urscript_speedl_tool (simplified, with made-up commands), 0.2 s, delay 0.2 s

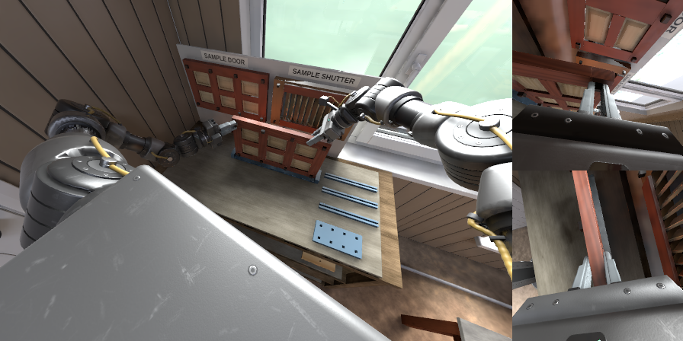R 215 470 485, -47 86 19, 37 0 93, 22. L -97 479 582, 83 0 55, 0 -100 0, 13. Base. Head 34 54. Camera 708, 0 81 58, 100 0 0

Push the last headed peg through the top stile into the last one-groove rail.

right: speedl(in_tool([0.000, 0.000, 0.000, 0.00, 0.00, 0.00]), a=5)
right: rq_move(255)
left: speedl(in_tool([0.002, 0.000, -0.004, 0.00, 0.00, 0.00]), a=5)
left: rq_move(191)
set_base([0.000, 0.000, 0.00])
set_head([0.00, 0.00])
